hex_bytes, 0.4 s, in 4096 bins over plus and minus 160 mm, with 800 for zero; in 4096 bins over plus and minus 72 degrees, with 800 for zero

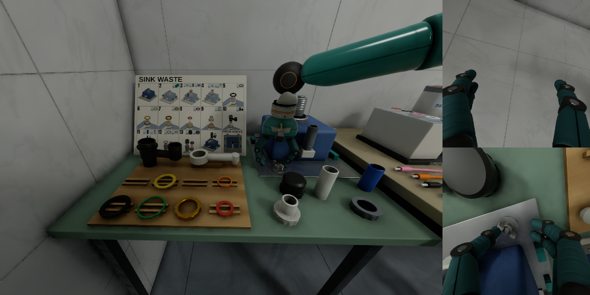R 163 259 386, 1 100 1, -96 1 28, 47, tips 0 -34 146, 12 31 147, -12 30 147. L -145 -623 118, -77 10 63, 20 97 10, 126, tips 0 75 145, 12 -74 147, -12 -74 147. Base. Head -27 29. Camera 279, 0 48 88, 100 0 0

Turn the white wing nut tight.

823811803800800800BEF80082D7F4800800800800800800800800800800800800000800800800800800800800800800800800800800800
